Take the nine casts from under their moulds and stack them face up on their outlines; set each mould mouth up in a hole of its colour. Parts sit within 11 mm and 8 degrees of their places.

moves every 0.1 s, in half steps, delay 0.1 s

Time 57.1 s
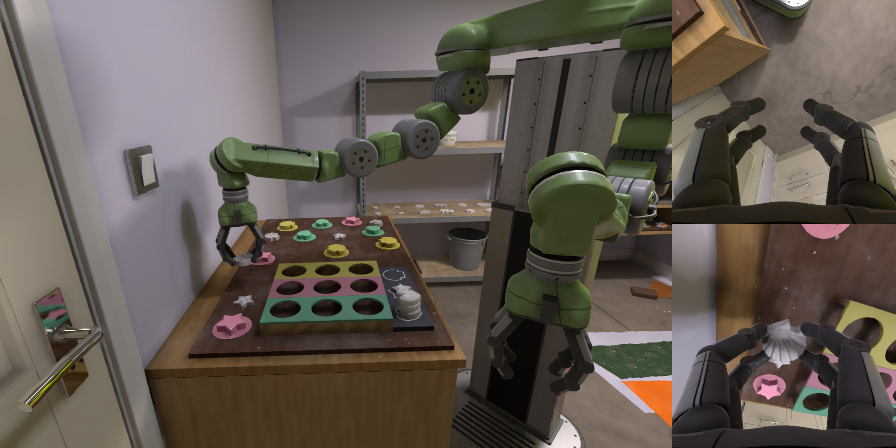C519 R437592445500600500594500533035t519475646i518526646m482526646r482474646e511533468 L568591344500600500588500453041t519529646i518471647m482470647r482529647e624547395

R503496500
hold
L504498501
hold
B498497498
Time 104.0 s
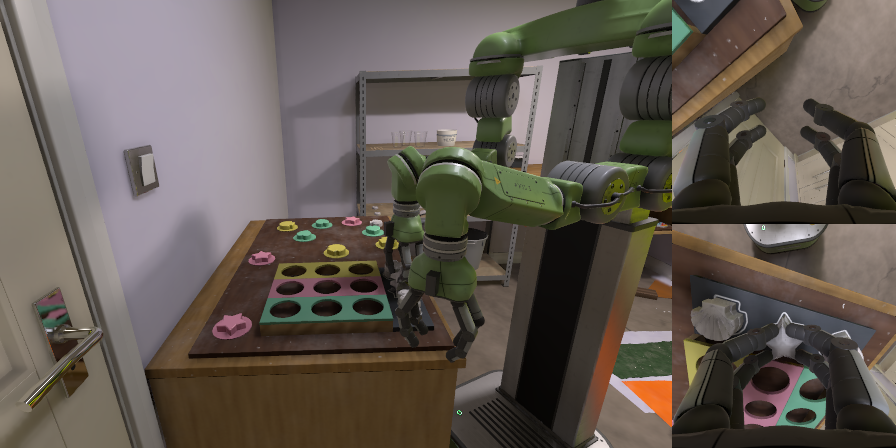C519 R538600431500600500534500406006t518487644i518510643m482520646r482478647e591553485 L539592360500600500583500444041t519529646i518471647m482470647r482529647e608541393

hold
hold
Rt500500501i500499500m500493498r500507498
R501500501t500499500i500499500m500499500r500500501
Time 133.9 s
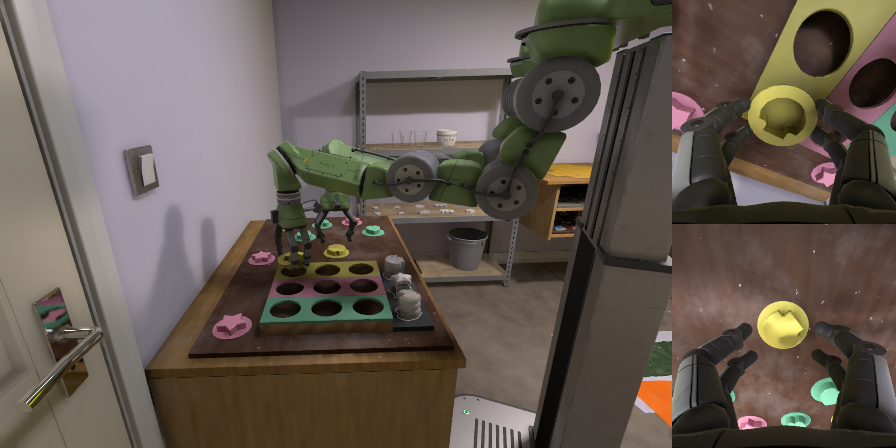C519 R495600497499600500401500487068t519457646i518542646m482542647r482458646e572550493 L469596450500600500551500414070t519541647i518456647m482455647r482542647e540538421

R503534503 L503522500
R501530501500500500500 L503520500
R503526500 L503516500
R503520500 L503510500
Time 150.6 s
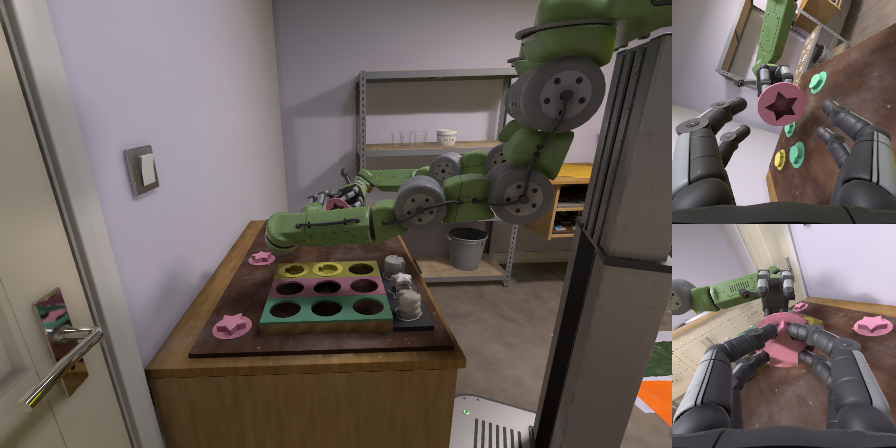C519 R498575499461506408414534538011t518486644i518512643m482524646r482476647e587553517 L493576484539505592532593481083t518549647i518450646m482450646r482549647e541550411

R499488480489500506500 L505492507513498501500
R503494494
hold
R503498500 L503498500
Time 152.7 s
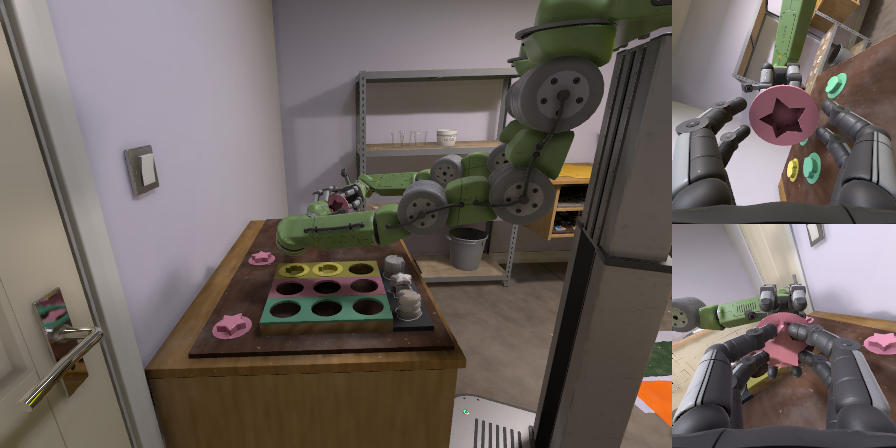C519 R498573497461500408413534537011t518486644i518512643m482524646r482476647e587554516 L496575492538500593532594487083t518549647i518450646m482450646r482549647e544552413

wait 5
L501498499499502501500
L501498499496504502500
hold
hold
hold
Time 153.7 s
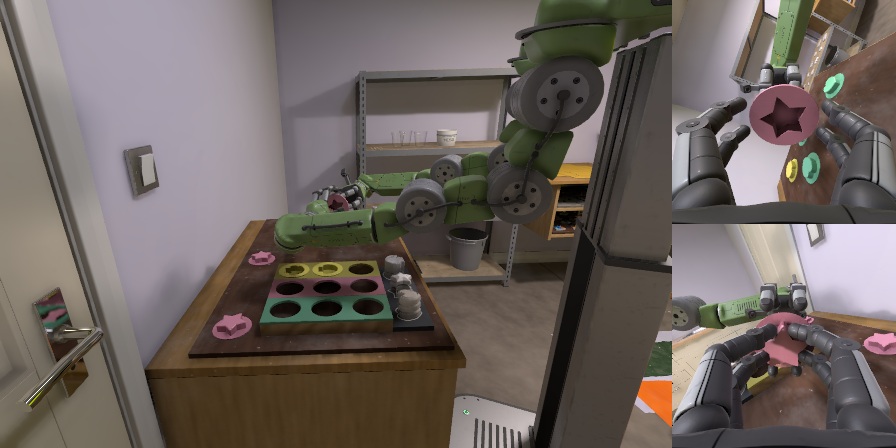C519 R498573497461500408413534537011t518486644i518513643m482524646r482476647e587554516 L496575492539502592531594484083t518549647i518450646m482450646r482549647e543552413

hold
Ri500499500 L503498500
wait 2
Ri500498499 Lt500494500i500504500m500504500r500496500
hold
Lt500494500i500504500m500504500r500496500
Lt500496500i500504500m500504500r500496500
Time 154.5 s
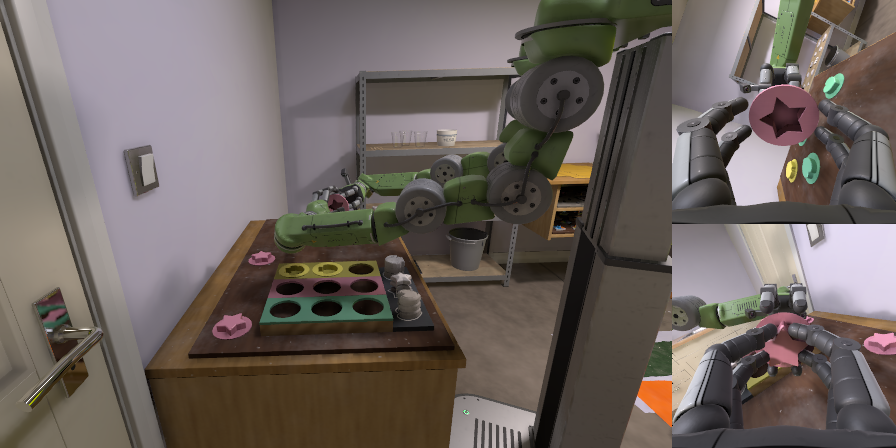C519 R498573497461500408413534537011t518486644i518513643m482524646r482476647e587554516 L496575492539502592531594484075t518545647i518453646m482453646r482546647e543552413

Lt501495500i500504500m500504500
Lt501495500r500497500
Lt501495500i500504500m500503500
Lm500504500r500497500
Lt499495500r500496500
Lt499496500
hold
Lt499497500r500497500
Ri500499500m500490497r500511497
R503498500m500497499r500504499 L503496500
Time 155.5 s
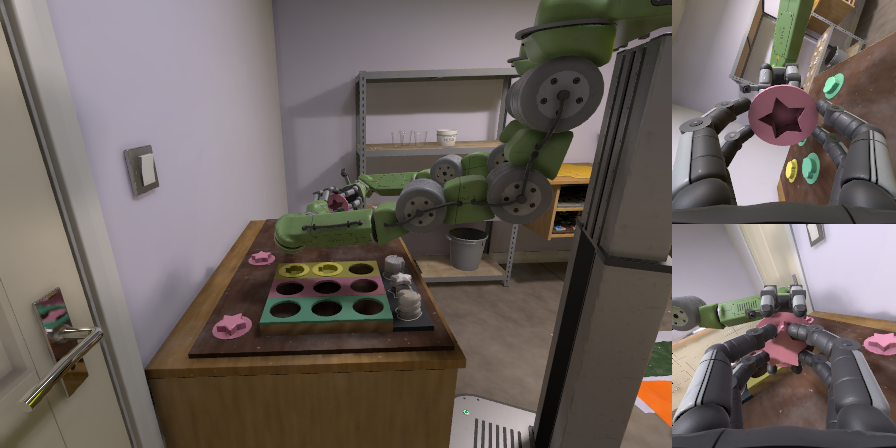C519 R498573497461500408413534537011t518486644i518513644m482524646r482476647e587554516 L496575492539502592531594484071t518543647i518456646m482456646r482543647e543552413

R503496500t500499500i500501500m500501500r500499500
R501494499t500498500i500501500m500501500r500499500 L503494500
R504498501t500497500i500502500m500501500r500498500 L500496494
R515508522508498500500t500497500i500503500m500502500r500498500 L491504471495500503500
R525522544520498499500t500493501i500508501m500506500r500495500 L481514446483500507500
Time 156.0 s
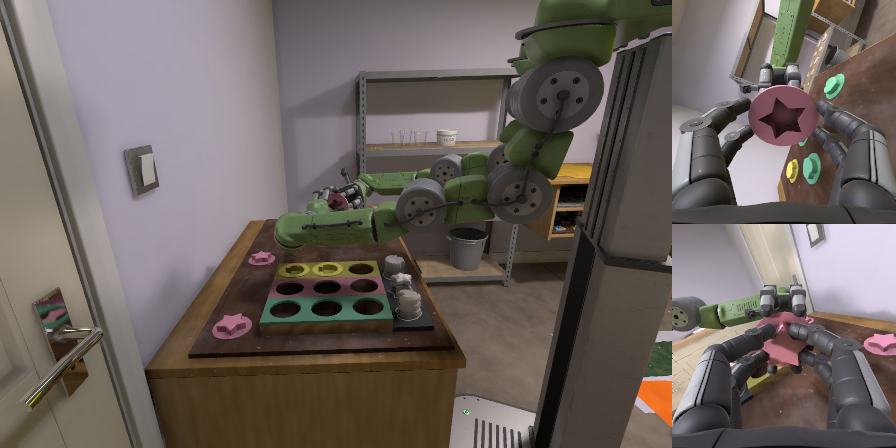C519 R498573498461501408413534537015t518483644i518514644m482526647r482473647e587553517 L496575491539503592531594484071t518543647i518456646m482456646r482543647e543551413

R531536555535496499500t500486502i500516502m500511500r500490500 L473524431468500512500
R536548556548494497500t500481502i500521502m500514500r500486500 L470532425457500515500
R538550553556492497500t500485501i500517502m500509500r500490500 L470536425450498517500
R537550549558490495500m500504500r500496500 L472538427447498520500
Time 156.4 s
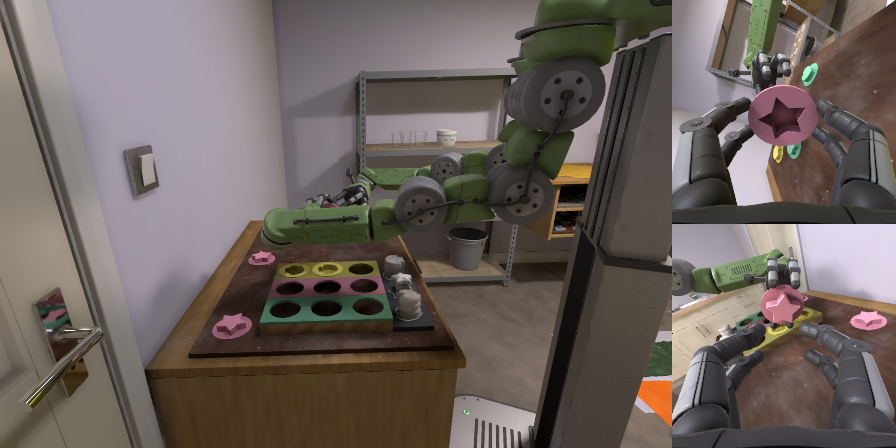C519 R505583509465526410413524542049t518466646i518532646m482538647r482462647e589552520 L490581477538528588523590462071t518543647i518456646m482456646r482543647e541548408

R535548548558488495500i500505500 L472536427444498520500
R535546548558488495500 L472532427444498520500
R534540546558486495500t500499500 L473528428444498520500
R535536545559484494500i500501500 L473524428446498521500
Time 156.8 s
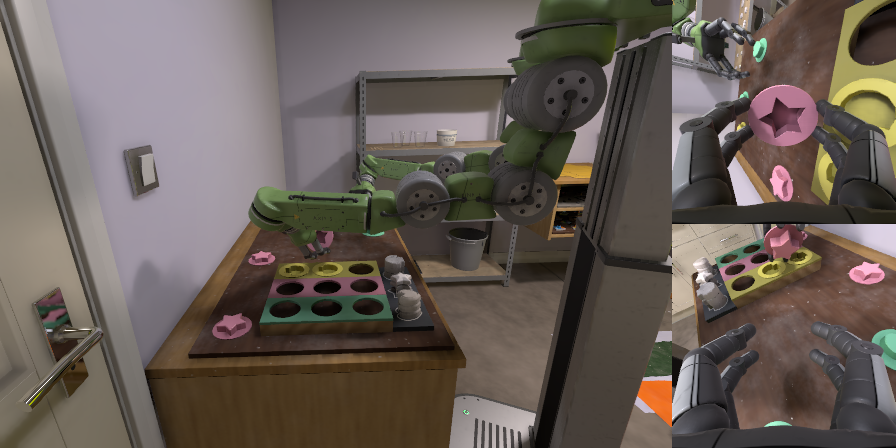C519 R513594520473562426410510542061t518461646i518539646m482539647r482460647e592552519 L483590461530564571512571431071t518543647i518456646m482456646r482543647e541545406

R535526545558482493500 L472518429446498521500
R535520545556482491500 L473512431444496520500
R534510543556480491500 L473502431444496520500
R534504543555480490500 L472496432446496521500
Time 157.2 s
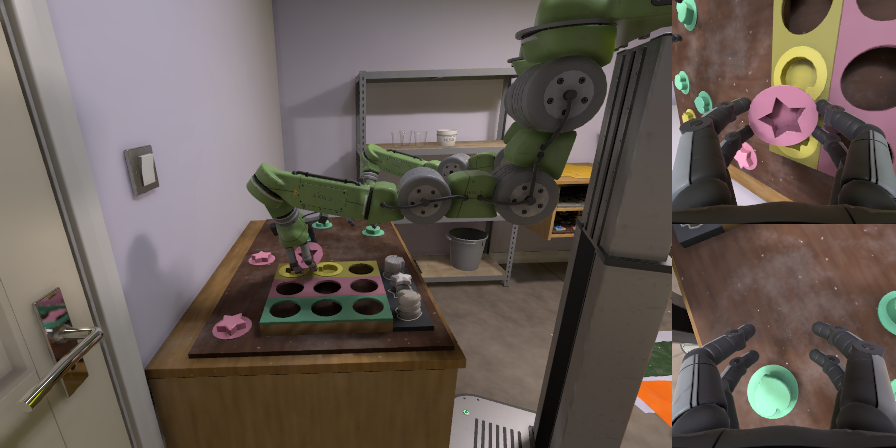C519 R520600530484588455405499532062t518461646i518539646m482539647r482460647e594554515 L476594445517590541506541409071t518543647i518456646m482456646r482543647e542544407

R534494543553480489500 L474490436450498520500
R532492539549480487500 L480488444454498518500
R526490531542482489500 L483498456465498515500
R521492524532488491500 L490510469475500510500
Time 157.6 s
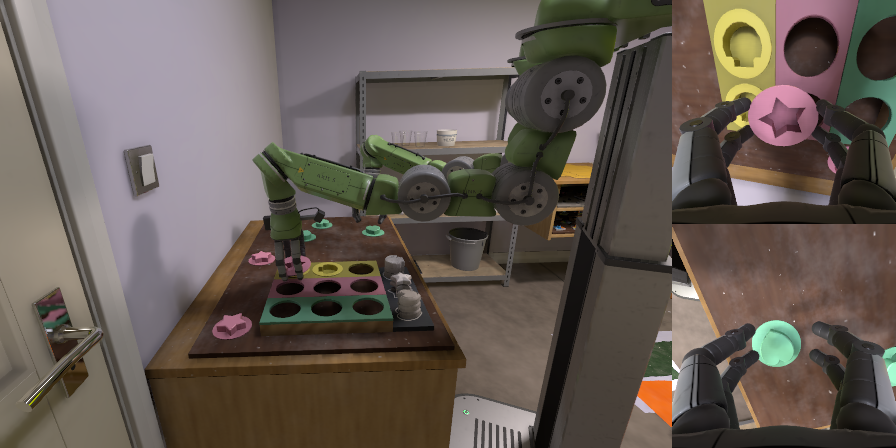C519 R527600540496599488401498517062t518461646i518539646m482539647r482460647e595556510 L470593431503600509505509400071t518543647i518456646m482456646r482543647e543544410

R513498512519494493500 L496514483486500506500
R504504504508496497500 L501508496495500503500
hold
hold
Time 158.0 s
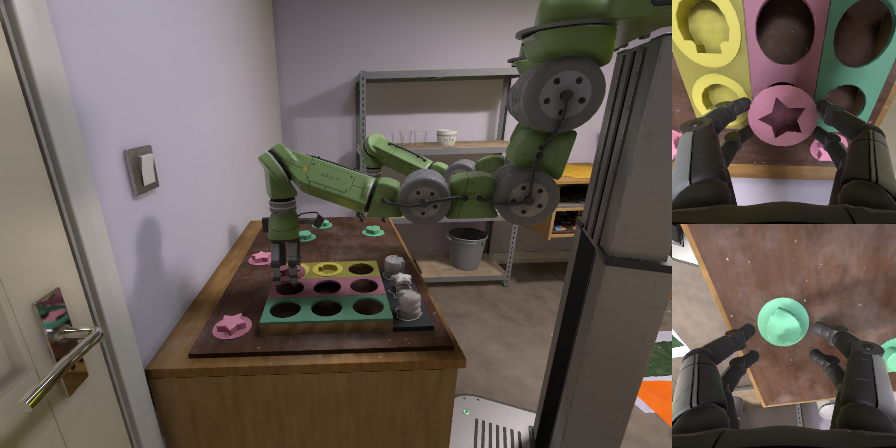C519 R529600543500600500401500512062t518461646i518539646m482539647r482460647e595557509 L469595427500600500505500400071t518543647i518456646m482456646r482543647e544546410

L503500500
hold
R504502498 L503500500
R504514498 L501508501
R503526497 L501518501500498500500
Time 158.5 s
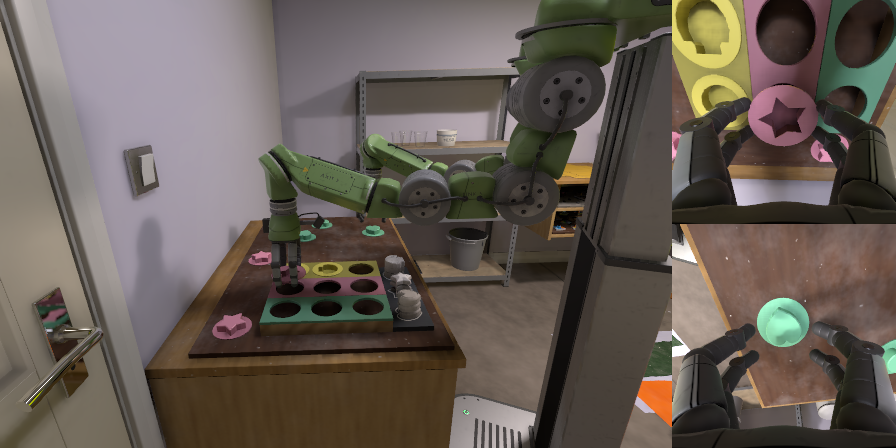C519 R529601543500600500401500512062t518461646i518539646m482539647r482460647e595558509 L469596428500600500505500400071t518543647i518456646m482456646r482543647e544547411

R501532499 L501522501
R501532499 L503520503500498500500
R503526500 L503516500
R503520500 L503512500
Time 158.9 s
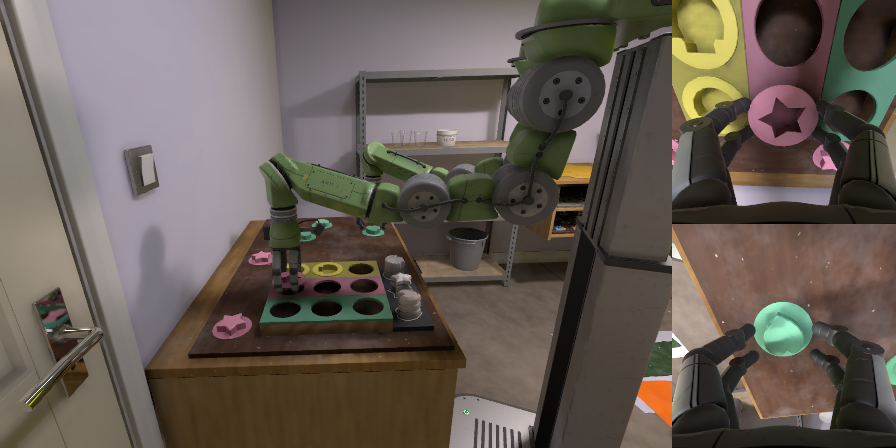C519 R529608543500600500401500512062t518461646i518539646m482539647r482460647e596561508 L469601428500600500506500400071t518543647i518456646m482456646r482543647e544549411

R501512499 L503508500
R501508499 L503504500
hold
hold
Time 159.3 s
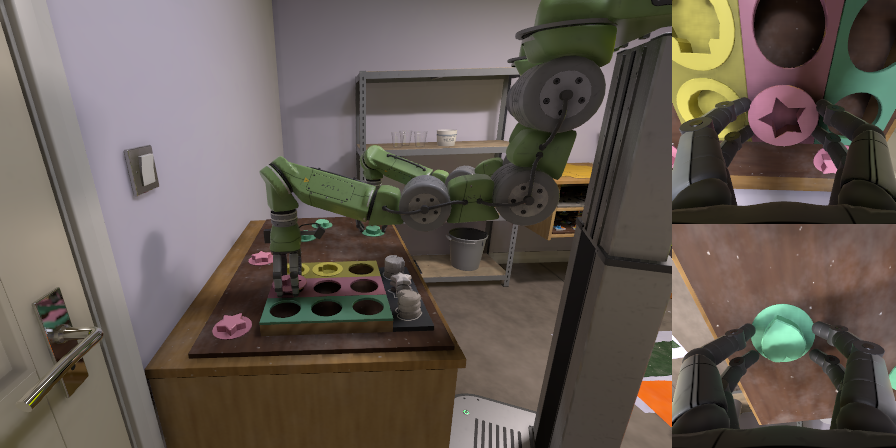C519 R529610543500600500401500512062t518461646i518539646m482539647r482460647e596562508 L469602428500600500506500400071t518543647i518456646m482456646r482543647e544549411

hold
Rt500505500i500494500m500494500r500506500 Lt500499500i500502500m500502500r500499500
Rt500511500i500489500m500489500r500511500 Lt500501500i500500501m500500501r500500501
Rt500512500i500488500m500488500r500512500 Li500499500m500499500r500501500
Rt500501500i500498500m500498499r500502499 Lt500501500i500498500m500498500r500502500
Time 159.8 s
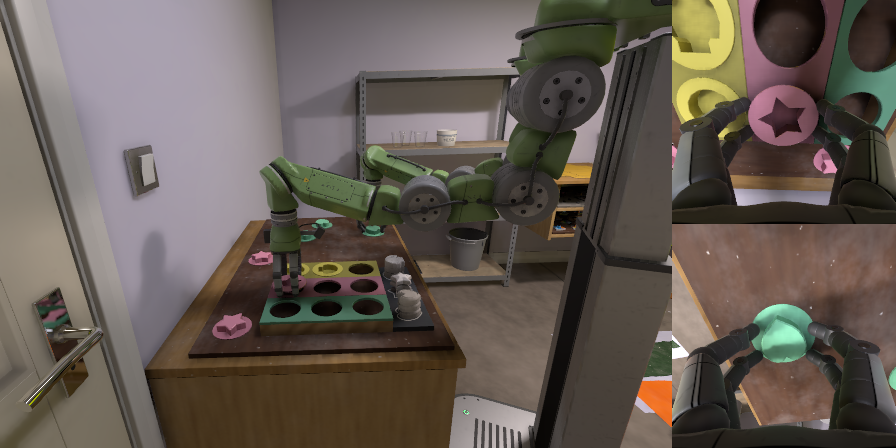C519 R529610543500600500401500512044t518470646i518531646m482531647r482469647e596562508 L469602428500600500506500400073t518544647i518455647m482455647r482544648e544549411

Rt500504499i500493498m500492498r500508498 Lt500502500i500498500m500498500r500502500
Rt500508498i500488497m500488497r500512497 Lt500503500i500497500m500497500r500503500
Rt500510498i500486497m500486497r500515497 Lt500505500i500497500m500496500r500504500
hold
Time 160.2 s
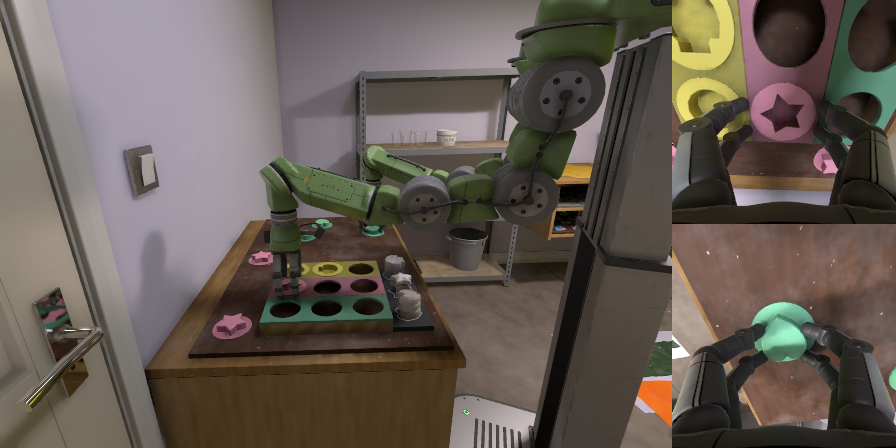C519 R529610543500600500401500512037t518473646i518526645m482526646r482474646e596562508 L469602428500600500506500400079t518547647i518452647m482452647r482547648e544549411

R501484496499500501500 L503482500t500502499r500503499
R498458493495504503500r500511497 L503454503501500499500e490482502
R492450482482510505500e488480513 L509442516512500495500
R481466467467516510500 L518456534529500488500
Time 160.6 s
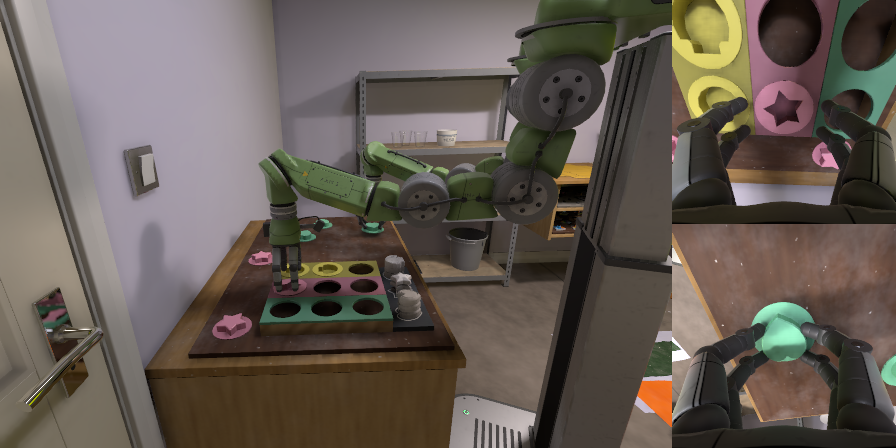C519 R528604541498600494401499515037t518473646i518526646m482526646r482474646e596559509 L469595430501600504506503400082t518549647i518451647m482450647r482549647e543546411

R472486456454522513500 L525482550540502482500
R468492452447526511500 L526492561548502479500
R466490448445526510500 L529496566553500477500
R467486447444526509500 L529494566554500479500
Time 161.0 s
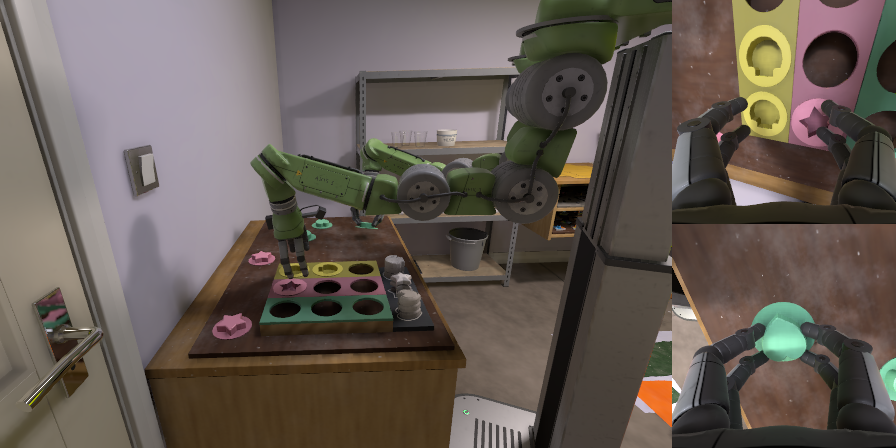C519 R521601530486591462405499532037t518473646i518526646m482526646r482474646e594555513 L475592442515593534508534406082t518549646i518451647m482450647r482550647e542543408

R467478447442526507500 L532490566556500480500
R469472448441524506500 L534484568557500478500
R467466447441522503500 L532478569557500478500
R467464447439520502500 L531474571557502478500
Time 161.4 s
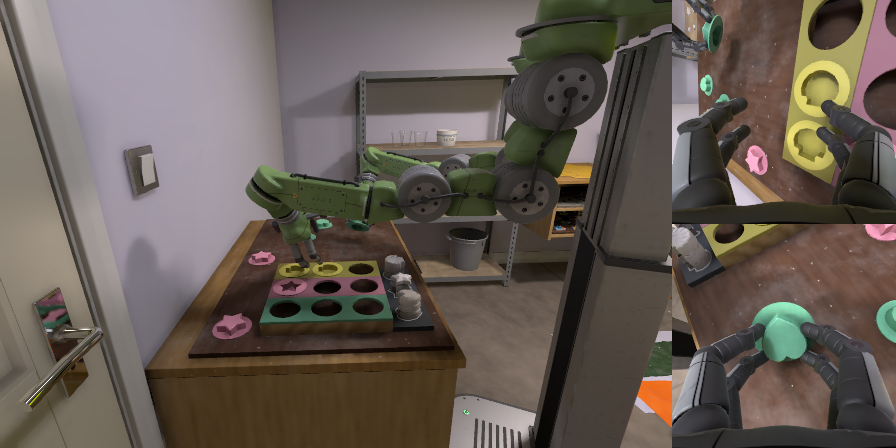C519 R513595518474568432412513546037t518473646i518526646m482526646r482474646e593553517 L482588458528570566515565426082t518549646i518451647m482450647r482550647e541544406

R466460445439516502500e488502511 L531472571554500479500
R467456444439514499500 L532472569554500479500
R467450444439512499500 L532470569554500479500
R467450444439512499500 L532468569556500480500
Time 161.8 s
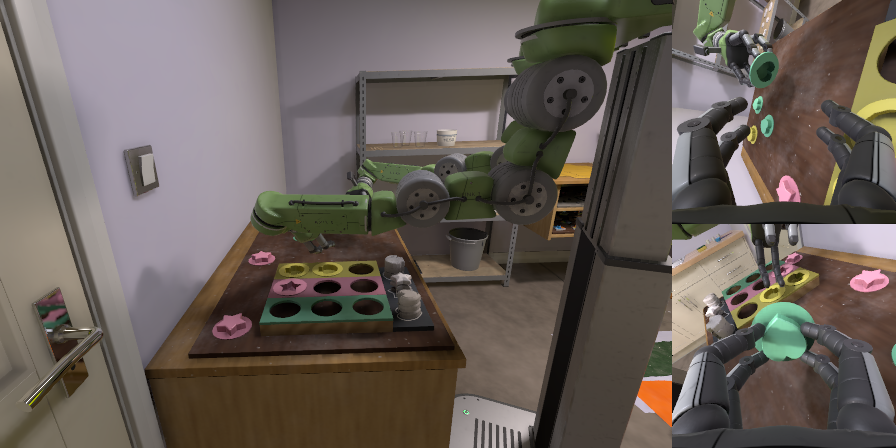C519 R505585506466534412417533545037t518473646i518526646m482526646r482474646e590553518 L488582473536535586527585455082t518549646i518451647m482450647r482550647e541547407

R470454449443508498500 L529470561551500482500
R476460455452506497500 L526474552543500485500
R483470468466504499500 L518480537529500488500
R493484481482502500500 L512490519517500493500
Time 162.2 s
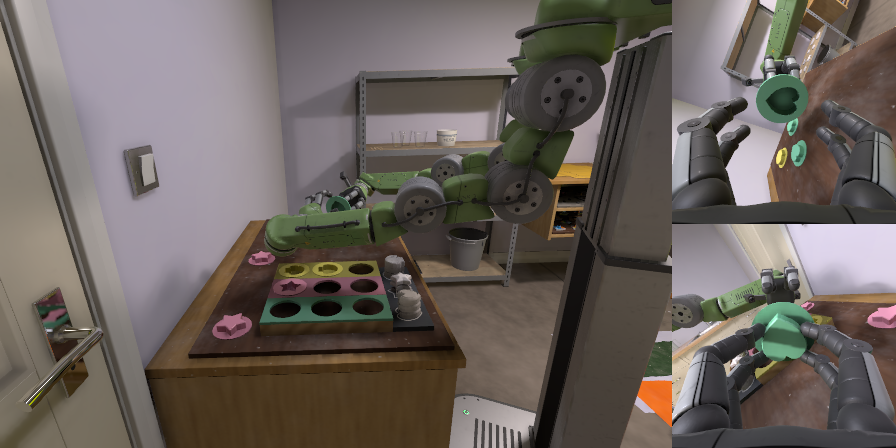C519 R499576497462503408420549535037t518473646i518526646m482526646r482474646e587554516 L493576484539504592537591481082t518549646i518451647m482450647r482550647e541551411

R500492492492500500500 L507494507
hold
hold
hold
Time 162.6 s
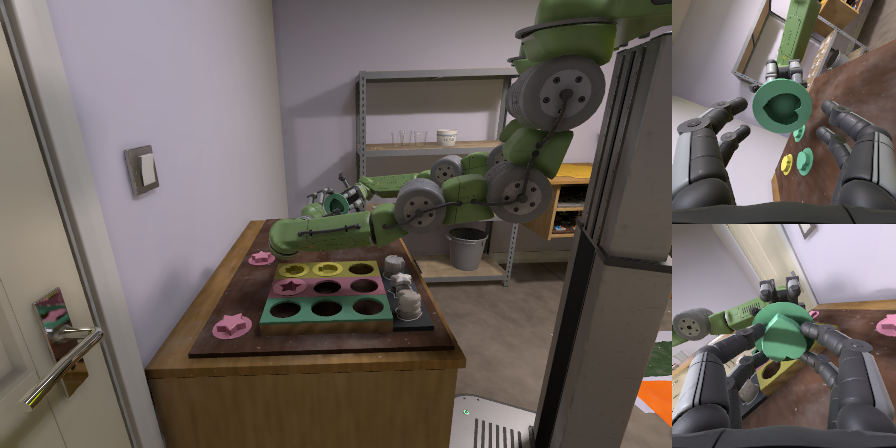C519 R499575496462500408420550533037t518473646i518526646m482526646r482474646e587554516 L494575485538500592538591484082t518549646i518451647m482450647r482550647e542551411

L506496511500498497500
L513494522501498496500
L514494526501498496500
R503498500 L513496522
L509498516
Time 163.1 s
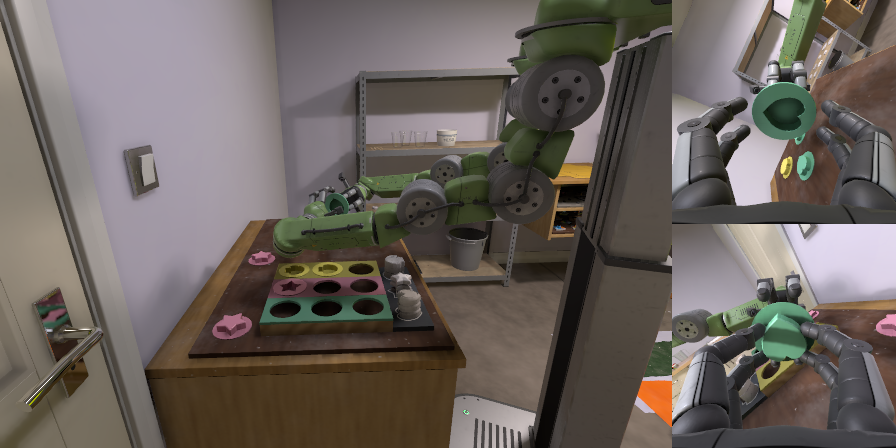C519 R499575496462500408420550533037t518473646i518526646m482526646r482474646e587554516 L495574490537499593540590485082t518549646i518451647m482450647r482550647e544552412

L508498509
hold
hold
hold
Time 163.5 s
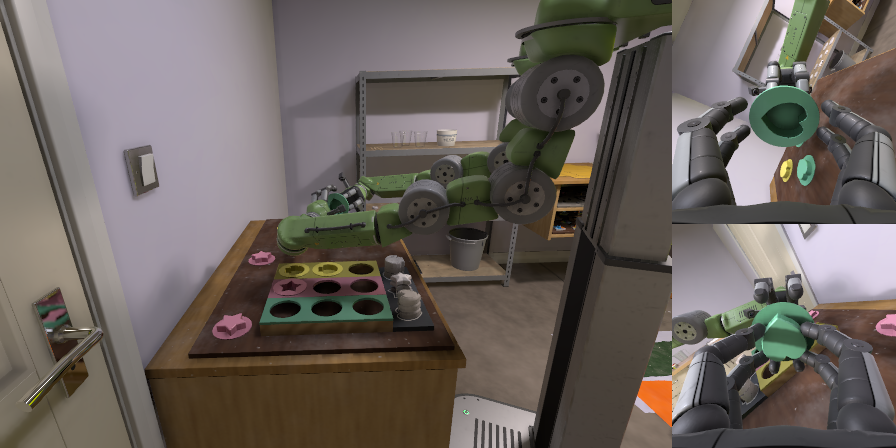C519 R499575496462500408420550533037t518473646i518526646m482526646r482474646e587554516 L496574491537499593540590485082t518549646i518451647m482450647r482550647e545552413

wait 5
L501498499
L500500497499502499500
Le497510500
L501498499
hold
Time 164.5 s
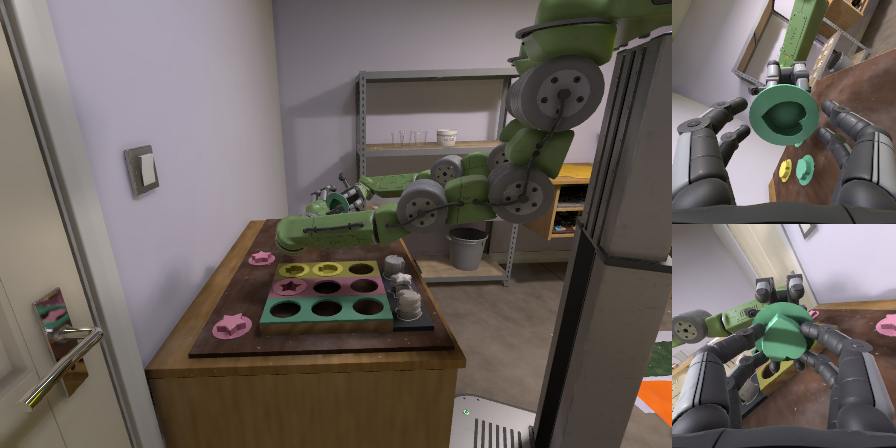C519 R499575496462500408420550533037t518473646i518526646m482526646r482474646e587554516 L496574491538499593541590484082t518549646i518451647m482450647r482550647e544553413

hold
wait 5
Lt501494500i500504500m500504500r500496500
hold
Lt500495500m500504500r500496500
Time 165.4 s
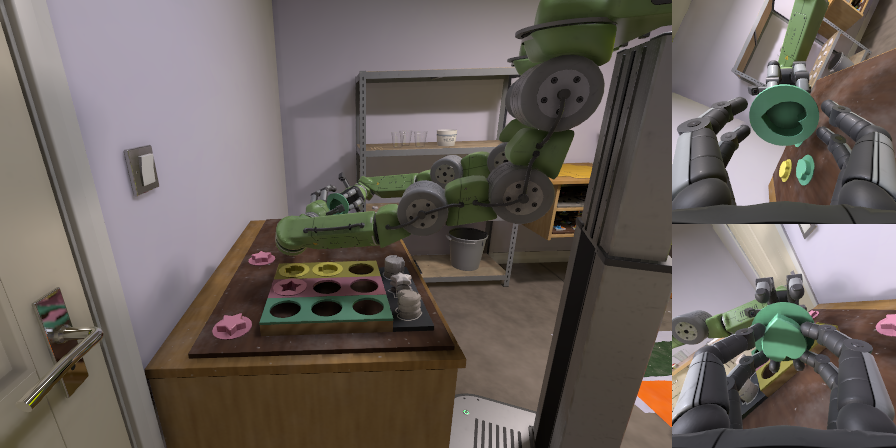C519 R499575496462500408420550533037t518473646i518526646m482526646r482474646e587554516 L496574491538499593541590484077t518546646i518453647m482452647r482548647e544553413

Lt500496500i500504500m500504500r500496500
Lt500495500i500504500m500504500r500496500
Lt500495500m500504500r500496500
Lt500495500i500504500m500504500
Lt499494500r500496500
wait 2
Rt500504499i500494499m500494499r500506499 L503496500r500496500
R503496500t500499500i500499500m500499500r500500501 Lm500503500
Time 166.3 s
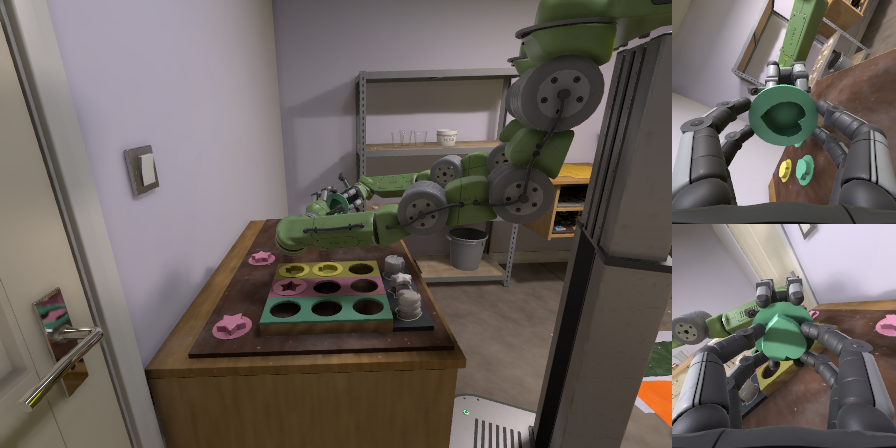C519 R499575496462500408420550533037t518473646i518526646m482526646r482474646e587554516 L496574491538499593541590484070t518542647i518456647m482456647r482543647e544553413

Ri500501500m500501500r500499500 L503494500
Rt500499500i500502500m500502500r500499500 L500496494497500500500
R509504511505498497500t500498500i500502500m500502500r500498499 L491504468490498496500
R513514525512496495500t500497500i500503500m500503500r500497500 L481514440480498493500
